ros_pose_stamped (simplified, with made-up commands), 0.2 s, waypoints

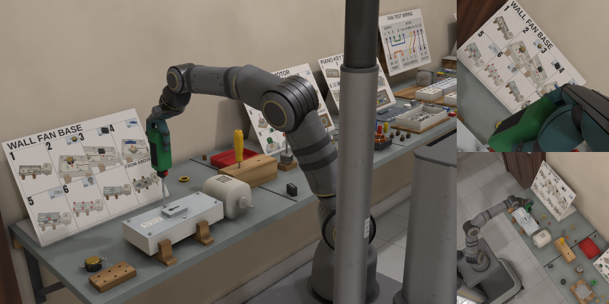R 572 82 260, 1 1 -100, 100 0 1, 36, tips 12 14 105, 16 62 105, 4 63 105. Base. Camera -455 760 703, 70 -62 -36, -68 -73 -5
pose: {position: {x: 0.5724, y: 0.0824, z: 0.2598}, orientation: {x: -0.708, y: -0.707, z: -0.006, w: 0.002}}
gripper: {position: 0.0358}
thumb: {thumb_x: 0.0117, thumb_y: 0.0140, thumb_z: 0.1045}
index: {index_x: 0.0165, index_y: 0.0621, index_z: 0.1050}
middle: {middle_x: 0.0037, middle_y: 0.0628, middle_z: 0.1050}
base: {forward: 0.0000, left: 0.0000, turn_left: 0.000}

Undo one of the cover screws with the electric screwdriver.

pose: {position: {x: 0.5722, y: 0.0819, z: 0.2546}, orientation: {x: -0.707, y: -0.707, z: -0.003, w: 0.004}}
gripper: {position: 0.0213}
thumb: {thumb_x: 0.0142, thumb_y: 0.0473, thumb_z: 0.0936}
index: {index_x: 0.0174, index_y: 0.0406, index_z: 0.0992}
middle: {middle_x: 0.0033, middle_y: 0.0512, middle_z: 0.1021}
base: {forward: 0.0000, left: 0.0002, turn_left: 0.000}
